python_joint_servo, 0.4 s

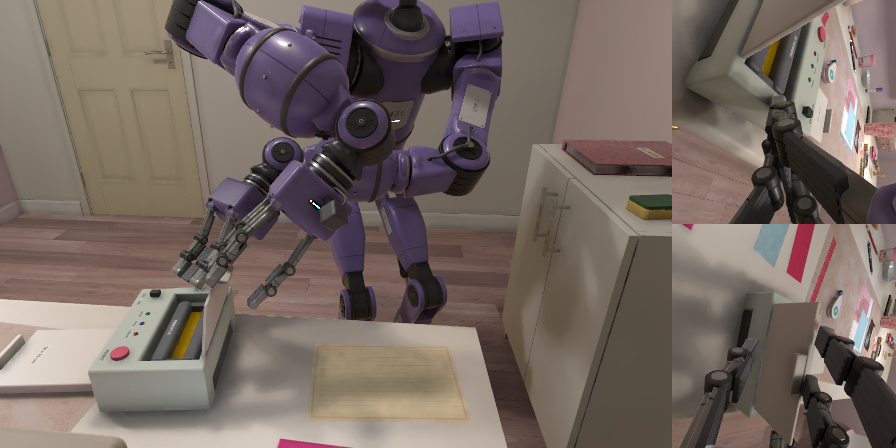R joints -47 141 68 94 -113 94 57, 632 -414 142, 14 -72 -68, -17 -69 70, 53. L joints 100 -5 -69 77 -165 58 143, 487 -489 78, 49 -69 -54, 29 -45 84, 0. Torso joints 310. Camera 1139 -410 449, -88 21 -43, 24 97 -1
right.servo_j([-0.824, 2.467, 1.182, 1.647, -1.979, 1.636, 0.989])
right.gripper.move(0.053)
left.servo_j([1.743, -0.086, -1.212, 1.352, -2.887, 1.016, 2.493])
left.gripper.move(0.000)
torso.move(0.310)

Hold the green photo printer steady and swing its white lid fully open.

right.servo_j([-0.788, 2.448, 1.182, 1.664, -1.966, 1.660, 0.970])
right.gripper.move(0.052)
left.servo_j([1.748, -0.077, -1.192, 1.382, -2.847, 1.047, 2.481])
